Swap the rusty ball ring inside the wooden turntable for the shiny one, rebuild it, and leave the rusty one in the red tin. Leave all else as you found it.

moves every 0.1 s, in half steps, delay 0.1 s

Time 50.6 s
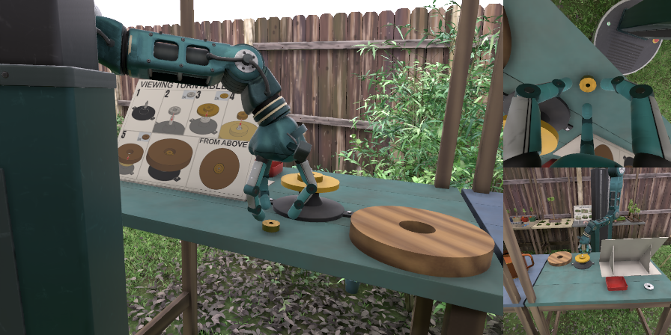C513 R510547391496600501402496521056t500462652i531518652m469518652e432476379

R536428549499498497500t500487500i513508500m486508500
R546442562i509505500
R550462572501498498500t500497500m496502500
R553476576499496497500
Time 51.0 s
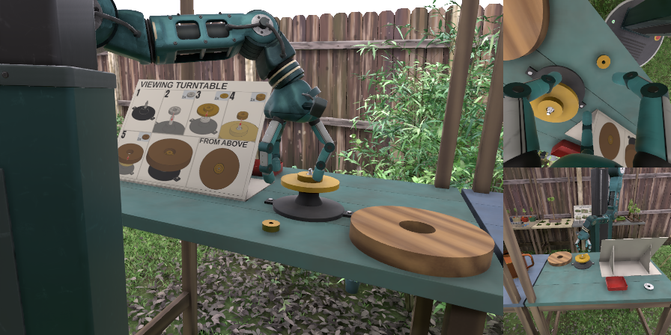C513 R518533402498600500402498520090t500447652i546526652m454527652e438476382

R553488576
R549498570501498498500
R535506551
R519512527501498498500
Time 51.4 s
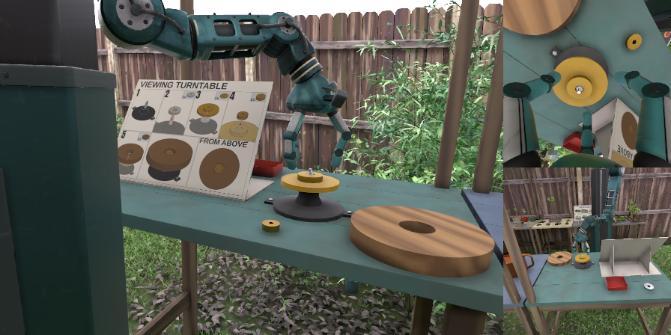C513 R529532417499600500402499518092t500446652i547527652m453527652e452473389

R508510512
R501504503501500498500
hold
hold
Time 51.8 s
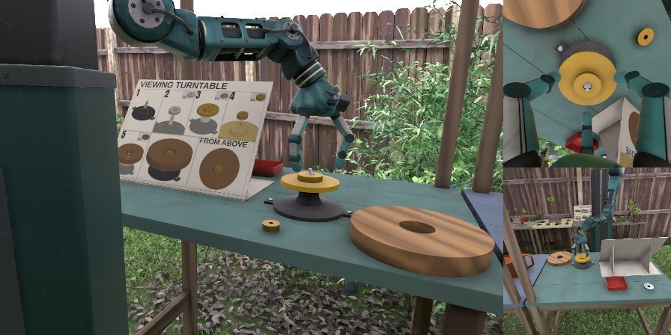C513 R531533419500600500401500517092t500446652i547527652m453527652e455471392

R498508499t500502500i498499500m502499500
R498518499t500508500i493496500m507496500
R498524499t500512500i489494500m510494500
R500524500t500512500i489494500m510494500
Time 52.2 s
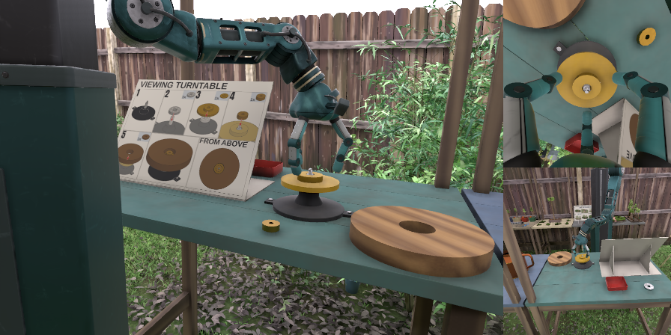C513 R531536419500600500401500517084t500450652i544525652m456525652e455472392

R500520500t500512500i490494500m510494500
R500514500t500512500i490494500m510494500
Rt500512500i490494500m511494500
R500502500t500512500i490494500m511494500
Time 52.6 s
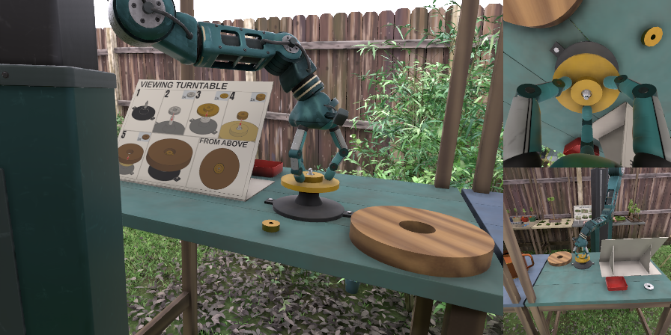C513 R531539419500600500401500517055t500465653i531518652m468518653e455471392

Rt500505500i490494500m504498500
R499496497t500509496i491495496m512493495
R498480499t500519491i479488489m525486487
R500458500t500527486i471483481m534480479
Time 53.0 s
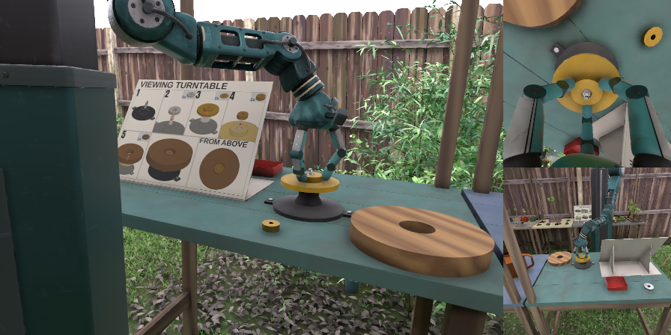C513 R531538419500600500402500517044t500470652i525515652m472516653e455471392

R500446500m533481480
R500446500i472484483m532481481
R500466500
R500486500t500526488
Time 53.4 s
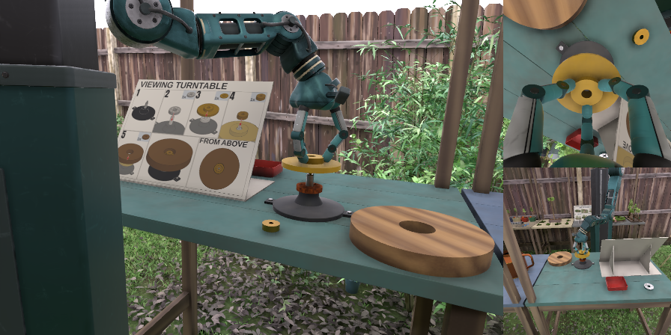C513 R531528419501600500401501517043t500470652i525514651m473516652e454472391

hold
hold
R467498491
R431498483
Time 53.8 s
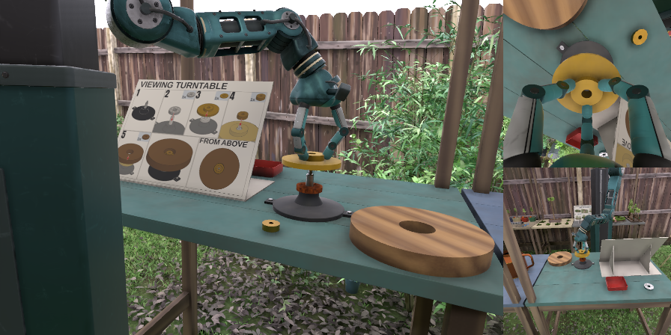C513 R530528419500600500401500517043t500470652i525514651m473516652e454472391

R407504475500502500500
R404512476
R408536476
R416556479
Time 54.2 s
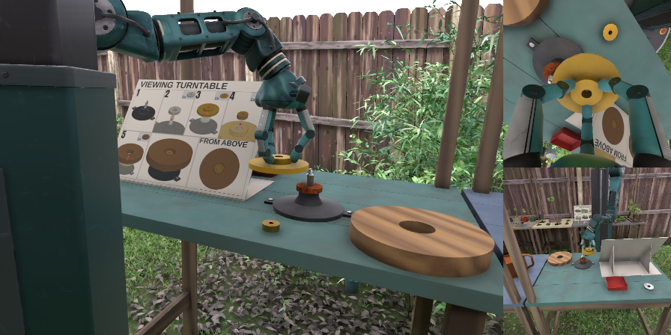C513 R511531414501600500402501518043t500470652i525514651m473516652e439475384

R422568479
R424570480
R432564481
R446550484
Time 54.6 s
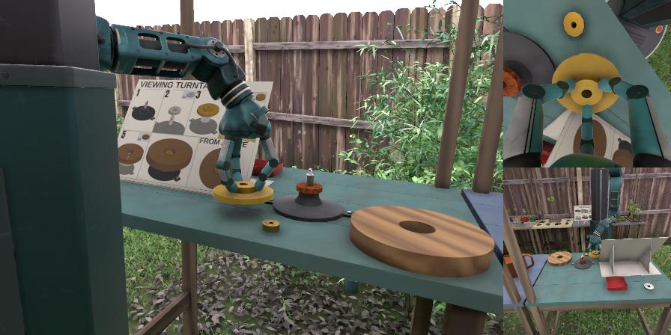C513 R493547410500600500402500518043t500470652i525514651m473516652e424475374

R469536492m531480482
R488526497m531480482
R499514502m531480482
Rm531480482
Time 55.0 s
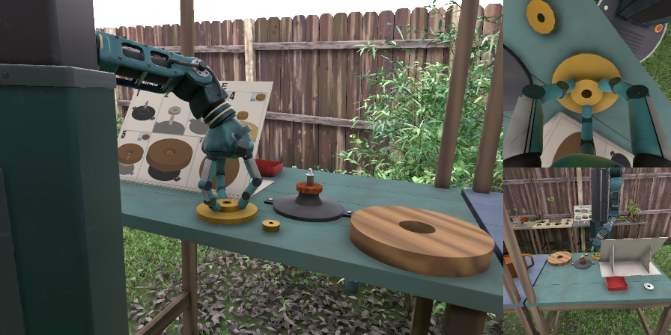C513 R489553409500600500402500518043t500470652i525514651m473516652e422475372

Rm531480482
Rm531480482
R500502500500502500500t500520492i479487489m524484488
R500500500t500507498i492495497m509494497
Rt500499500i500500501m500500501
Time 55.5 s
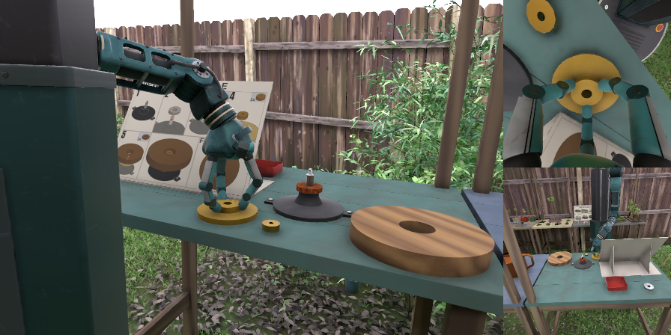C513 R489553409501600500402500519043t500470652i525514651m472516652e423475372

R501498498t500499500i501500500m499501500
R500492500t500498500i501501500m499501500
R494474500500506500500i501501499m499501499
R487454499500512500500t500494500i505503500m496502500
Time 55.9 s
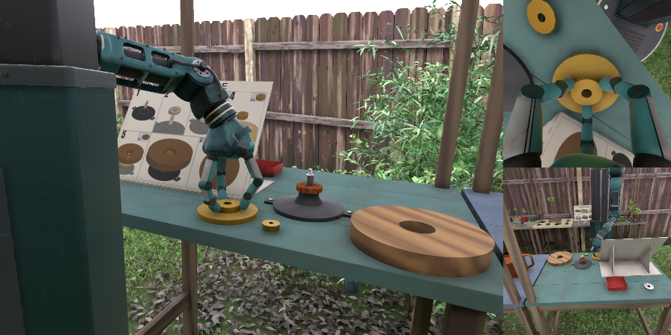C513 R489552409500600500402500519048t500468652i527515652m470517653e423475372

R475452498500522500500t500489500i511506500m491505500
R463458500499532502500t500484500i515509501m487508500
R457462500499538502500t500482500i517510501m484509500
R459462501500540500500t500486500i513508500
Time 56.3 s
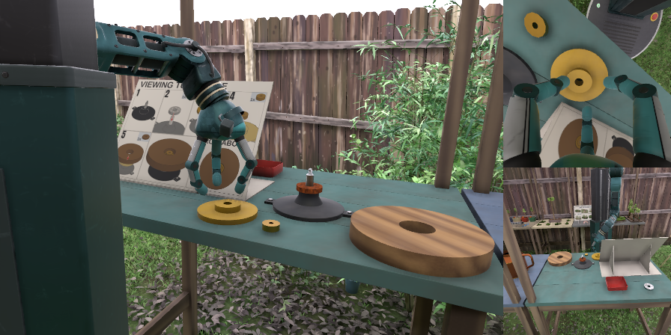C513 R484543409500600500406500534067t500458652i535520652m463521653e421475369

R460462499500540500500
R460464499499538502500i504502500
R464468498499532502500
R472474499499526502500
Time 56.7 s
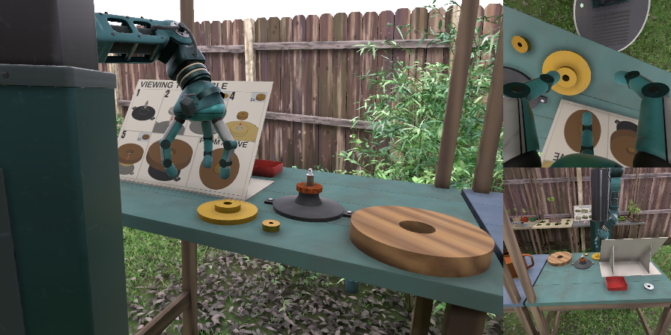C513 R475535409501600500420501559095t500444652i548528652m452528653e421474366

R485486500499514502500
R495496502
R499500502499500502500
hold
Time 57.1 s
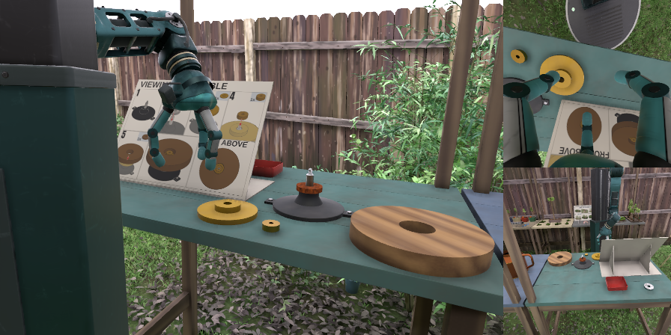C513 R471531409501600500427500569096t500444652i549528653m452528653e422474365

hold
B500500496
B500500489
B500500481
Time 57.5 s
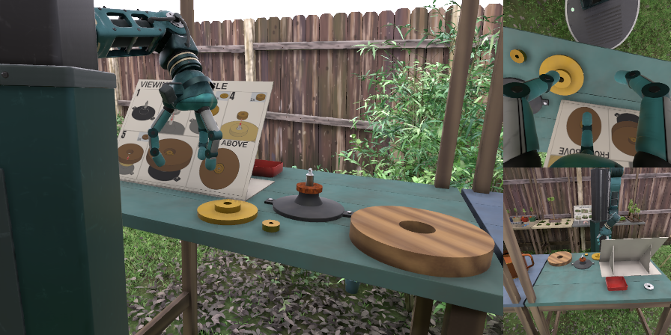C513 R471531409500600500428500569096t500444652i549528653m452528653e422474366

B500500473
R501500498 B500500465
B500500457
B500500450
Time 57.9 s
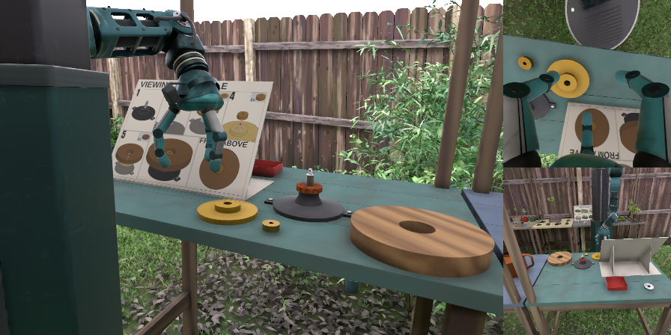C513 R475531405500600500434500575096t500444652i549528653m452528653e423474367

B500500444
B500500439
B500500433
B500500428
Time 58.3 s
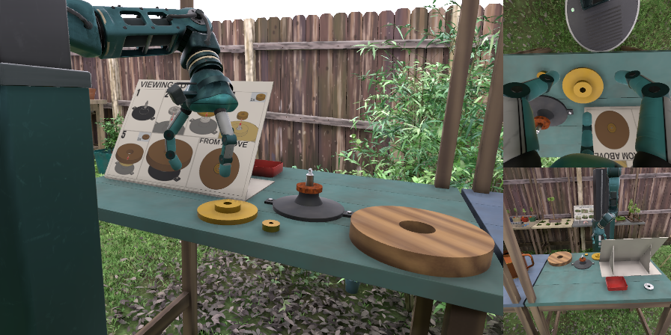C513 R482531398500600500445500584096t500444652i549528653m452528653e424474368

R500500500500502500500 B500500424
B500500421
B500500418
R501500498 B500500416
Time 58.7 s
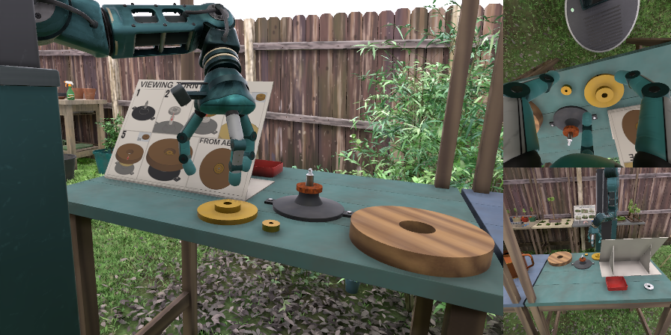C513 R489531386500600500466500594096t500444652i549528653m452528653e426474369

B500500414
B500500414
B500500414
B501500416
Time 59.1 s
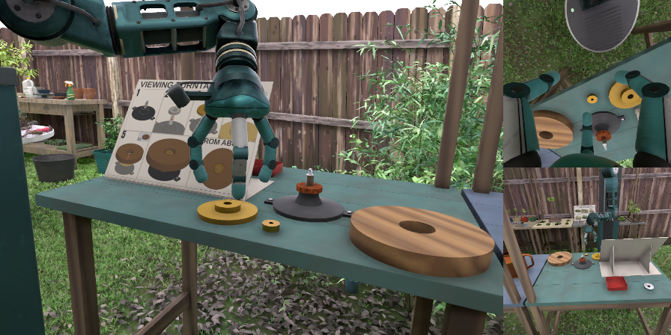C513 R494531369500600500494500600096t500444652i549528653m452528653e430474371

B501500418
B500500420
B500500424
R500500500 B500500428
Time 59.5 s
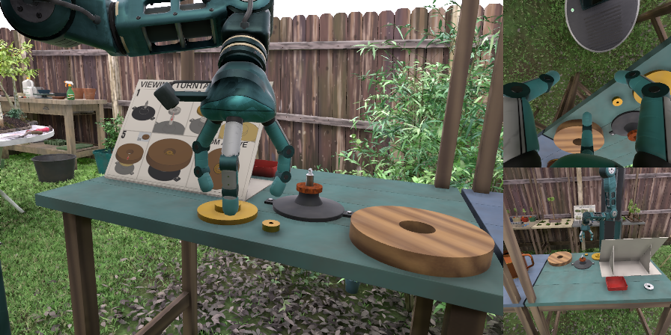C513 R495531356500600500515500599096t500444652i549528653m452528653e432474371

B500500432
B500500438
B500500444
B500500451
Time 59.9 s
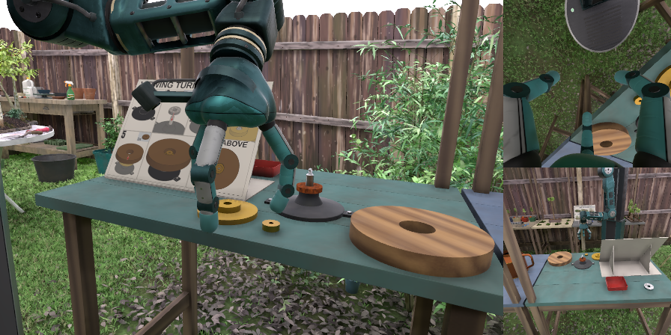C513 R493531343500600500535500594096t500444652i549528653m452528653e434474371

B500500458
B500500465
B500500472
R499500502 B500500480
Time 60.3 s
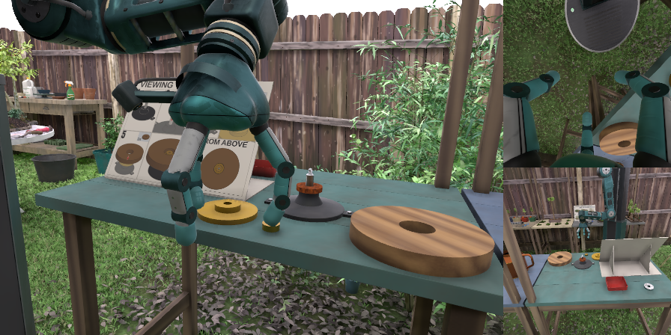C513 R491531335500600500546500589096t500444652i549528653m452528653e436474370

R501500503500498500500 B500500489
hold
B503500507
B509500519
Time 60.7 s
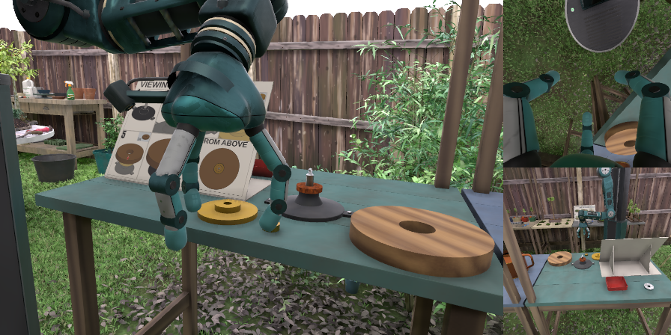C513 R490531333500600500549500587096t500444652i549528653m452528653e437474370

B514501531
B519501541
B523501549
B527502558
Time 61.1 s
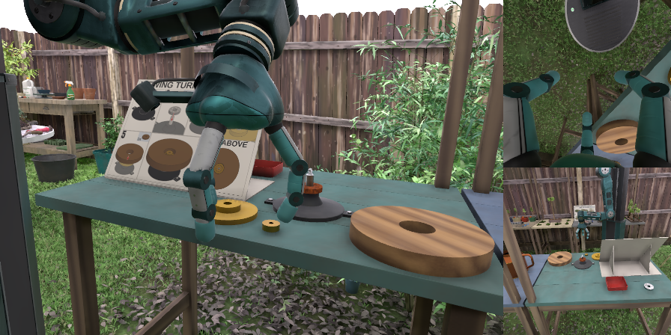C513 R497531340500600500542500591096t500444652i549528653m452528653e440474372

R501500503 B531502566
B534502571
B535503575
B537503580
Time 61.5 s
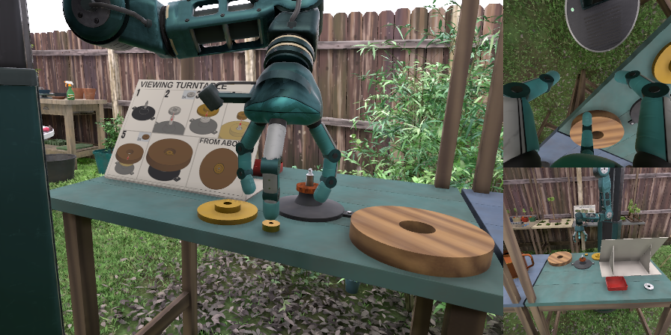C513 R511531357500600500524500597096t500444652i549528653m452528653e450474378

B538503580
B537503578
B535503577
B534503573
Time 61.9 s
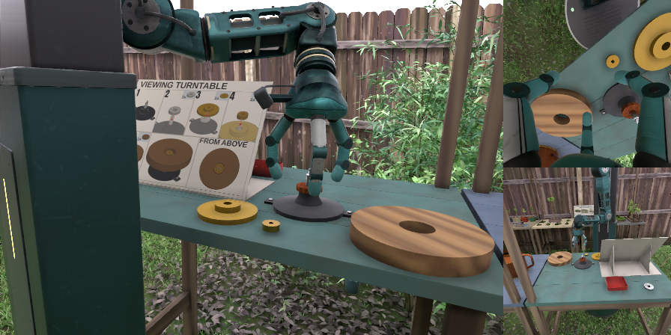C513 R524532383500600500500500600096t500444652i549528653m452528653e459474388

B532502567
B529502559
B525502552
B520501543
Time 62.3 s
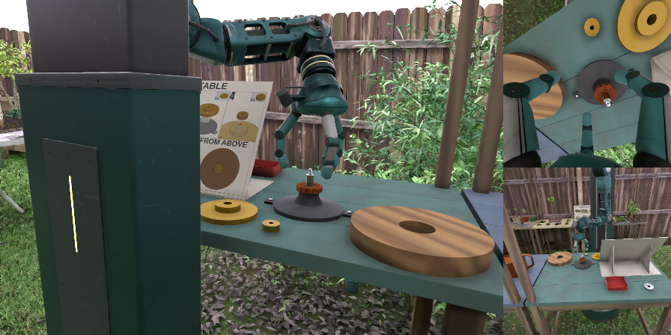C513 R530532409500600500478500598096t500444652i549528653m452528653e466474401

B515501532
B510501523
B505501513
R500500496
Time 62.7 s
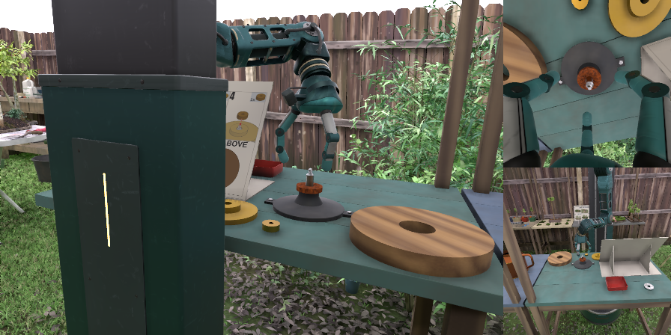C513 R531532419500600500470500595096t500444652i549528653m452528653e468474404

hold
hold
hold
hold
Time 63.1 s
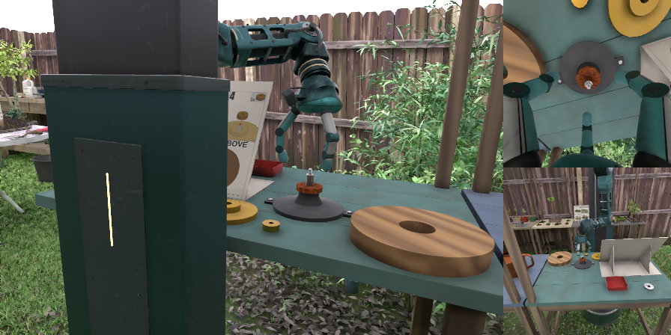C513 R531532419500600500470500595096t500444652i549528653m452528653e467474405

R497518501t500504500i497498500m503498500 B500500500
R497538503t500510500i492495500m508495500
R497552501t500512500i490494500m510494500
R500554500t500512500i490494500m510494500
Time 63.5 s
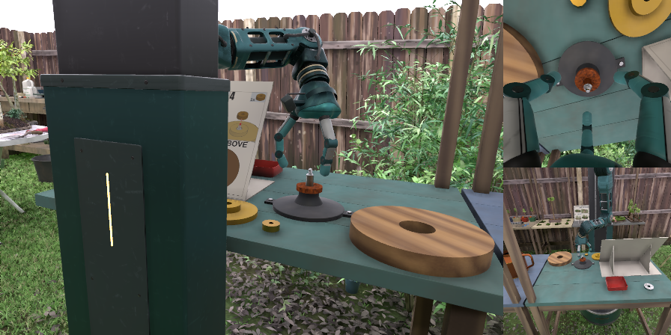C513 R531537419500600500469500595085t500450652i544526653m456525653e468474404

R500544500t500512500i490494500m510494500
R499530502t500512500i489494500m510494500
Rt500512500i489494500m511494500
R500504500t500512500i489494500m511494500
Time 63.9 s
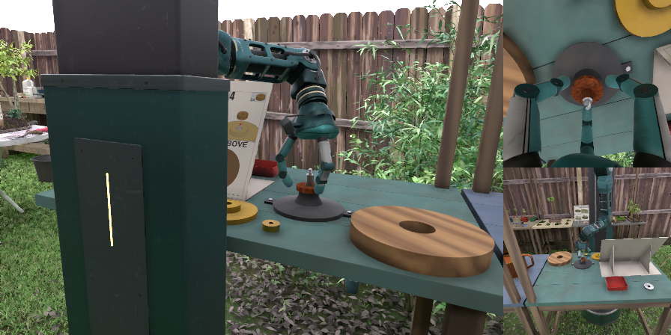C513 R530545419500600500469500595061t500463653i534520653m466520653e468475405

Rt500502499i497498499m503499499
R498498499t500508497i490494496m511494496
R498482499t500515493i481489490m520488490
R500464500t500519492i477487489m524486488
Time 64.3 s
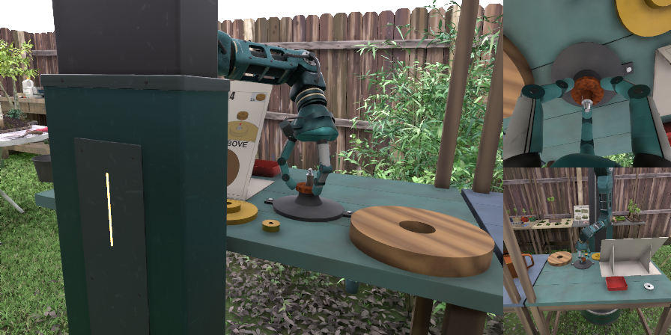C513 R530545419500600500469500595049t500468653i528516653m471517653e468475405

R500454500
R500452500
R500452500
R500458500
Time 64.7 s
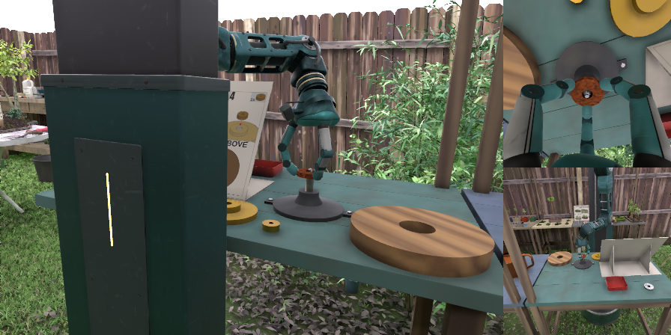C513 R530537419500600500469500595046t500470652i527516652m472516652e467474404

R500474500
hold
hold
hold
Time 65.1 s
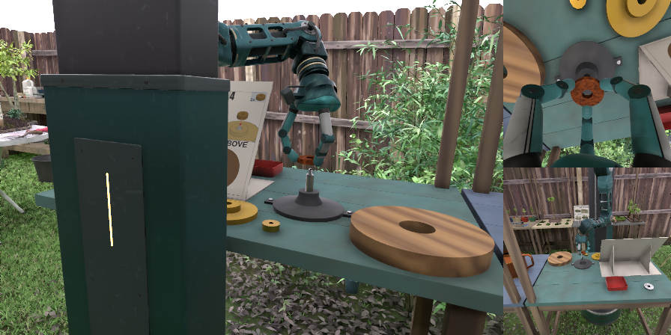C513 R530531419500600500469500595046t500470652i527516652m472516652e467474404

R520486519524520505500
R542474541546542510500
R562472560551548508500
R571480570543546505500
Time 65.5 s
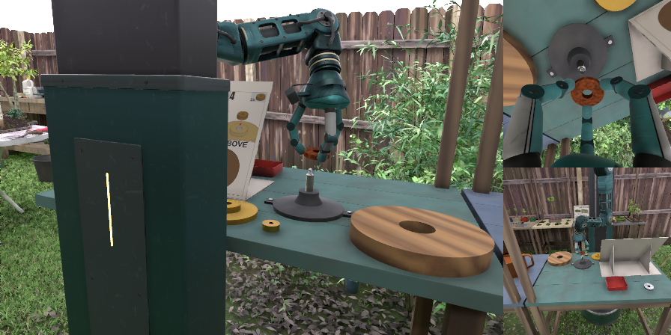C513 R536528425498598521489479597046t500470652i527516652m472516652e471475408

R573486575536542502500
R570490578529538499500
R569498580518532499500
R571504581507530499500
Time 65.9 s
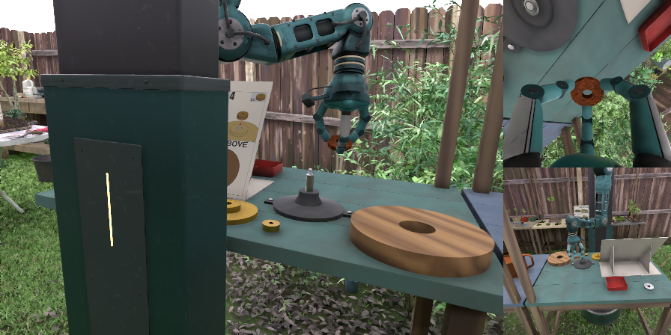C513 R554525444509589544519455587046t500470652i527516652m472516652e489475415

R572506583501528498500
R571508581497526501500
R567514575489522506500
R561518568477520510500
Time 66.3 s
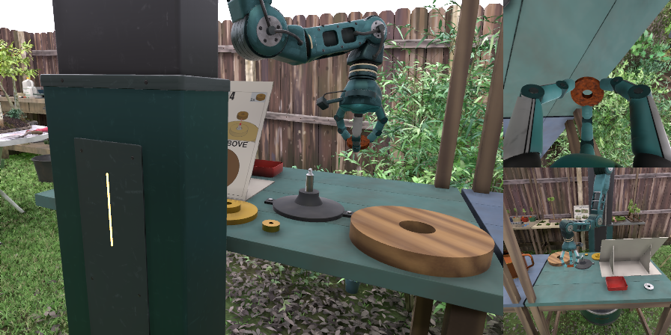C513 R569528460516591539536458583046t500470652i527516652m472516652e507471424

R550518563475520509500
R534514555481518510500
R522514548486516507500
R521512545489516506500
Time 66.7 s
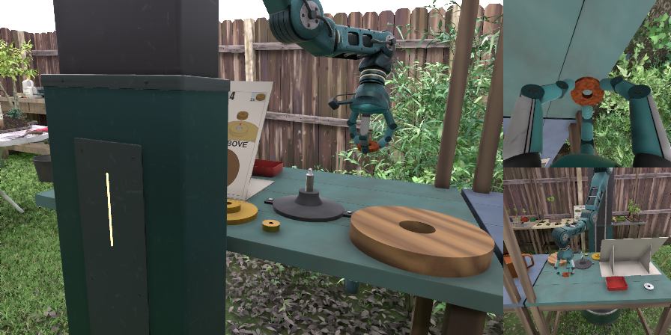C513 R578532472513597522550474583046t500470652i527516652m472516652e524459439

R501512546489518506500
R461514549488522508500
R422518548487526512500
R402520540483524515500
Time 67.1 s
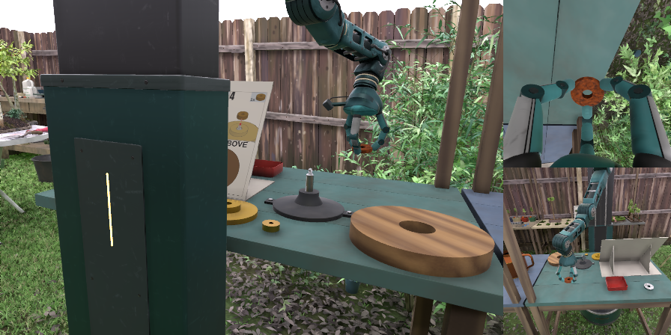C513 R572535482510599512564485575046t500470652i527516652m472516652e529450451

R395522531482522517500
R394520526486520514500
R394516526491520511500
R395512524497518507500
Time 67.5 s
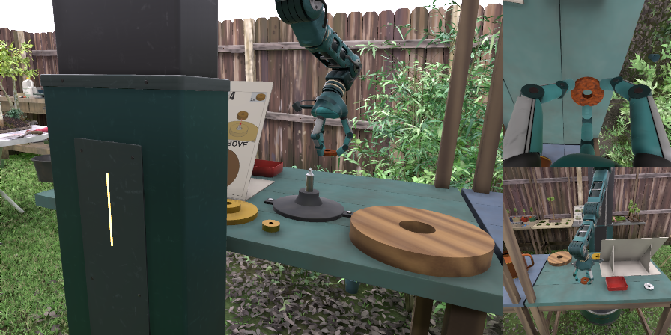C513 R552539488502600501574498567046t500470652i527516652m472516652e525449457

R395508524499518502500i479488490m522486489
R391508523500518500500m522486489
R393508525502518501500m522486489
R394508526502518501500m522486489
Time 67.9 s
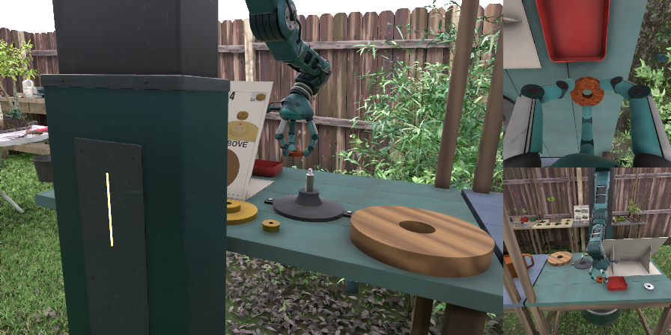C513 R526541495501600500584500555046t500470652i527516652m472516652e507461452

R401508525502518501500m522486489
R416506520501514503500m522486489
R438504514501510503500m522485489
R471502508m522485489
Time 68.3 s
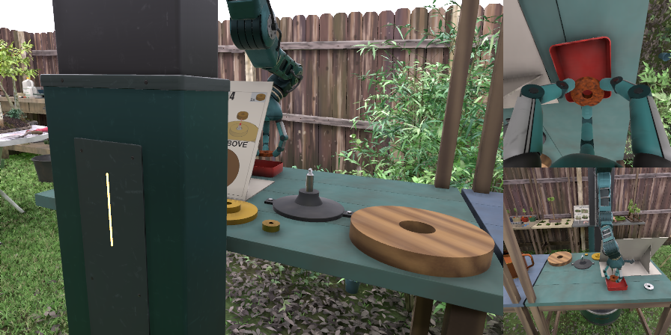C513 R509542499500600500589500546046t500470652i527516652m472516652e499465450

Rm522485489
Rm522485489
Rm522485489
R500498500m522485489
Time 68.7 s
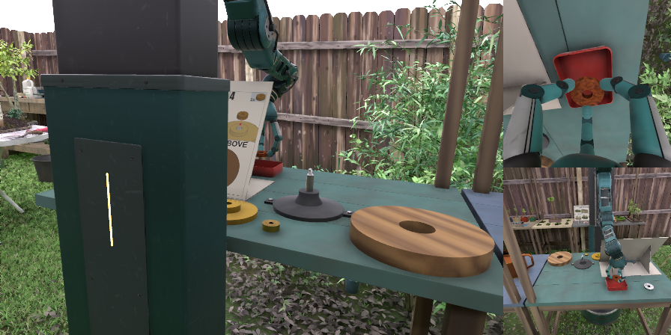C513 R507543500500600500589500545046t500470652i527516652m472516652e498465450

R498500499m522485489
R497516497500498500500m522485489
R498536495500494500500m522485489
R499544497m522485489
